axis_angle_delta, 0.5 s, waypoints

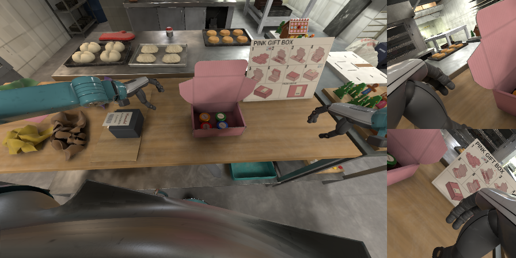R 452 -359 174, 9 3 -100, 94 34 9, 44, tips 15 17 124, 21 76 125, 4 76 125. L 485 239 169, 24 -43 -87, -94 11 -31, 69, tips 15 -5 125, 21 -88 126, 4 -89 125. Base. Camera 121 14 542, 54 11 -83, 19 -98 0

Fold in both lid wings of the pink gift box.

right position: 0.1 0.0 -0.1; rotation: 0.03 1.00 0.02 0.2; gripper: 4.4; thumb: 0.0 0.0 0.0; index: 0.0 0.0 0.0; middle: 0.0 0.0 0.0
left position: 0.1 0.0 0.0; gripper: 6.9; thumb: 0.0 0.0 0.0; index: 0.0 0.0 0.0; middle: 0.0 0.0 0.0
base: -0.4 0.2 -1.0
